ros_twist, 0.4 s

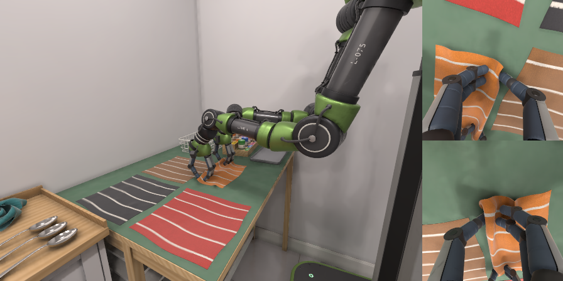R 567 -81 799, -5 0 -100, -99 11 5, 12, tips 0 -13 146, 12 21 147, -12 12 147. L 580 105 798, -4 0 -100, 99 10 -4, 19, tips 0 20 146, 12 -16 147, -12 -18 147. Base. Camera 209 728 1127, 45 -86 -25, -89 -45 -4

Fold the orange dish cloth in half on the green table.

right_twist: {linear: {x: 0.000, y: 0.000, z: 0.000}, angular: {x: 0.00, y: 0.00, z: 0.00}}
right_gripper: {position: 0.000}
right_thumb: {thumb_x: 0.000, thumb_y: 0.014, thumb_z: 0.000}
right_index: {index_x: 0.000, index_y: 0.000, index_z: 0.000}
right_middle: {middle_x: 0.000, middle_y: -0.008, middle_z: 0.001}
left_twist: {linear: {x: 0.000, y: 0.000, z: 0.000}, angular: {x: 0.00, y: 0.00, z: 0.00}}
left_gripper: {position: 0.000}
left_thumb: {thumb_x: 0.000, thumb_y: -0.012, thumb_z: 0.000}
left_index: {index_x: 0.000, index_y: 0.017, index_z: -0.001}
left_middle: {middle_x: 0.000, middle_y: 0.006, middle_z: -0.001}
cmd_vel: {linear: {x: 0.000, y: 0.000}, angular: {z: 0.000}}
